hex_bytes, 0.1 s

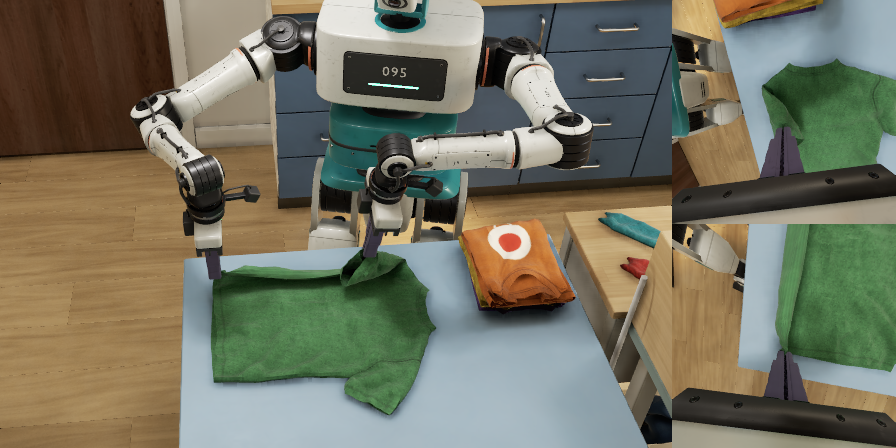R -219 1150 1167, -1 100 10, 12 10 -99, 2. L 85 1103 1185, -12 98 14, 11 16 -98, 2. Base. Camera 2037, 1 66 75, 100 -2 0

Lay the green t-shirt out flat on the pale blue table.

80183480A82A7FD802FFF80287581481F7DF802FFF800800800
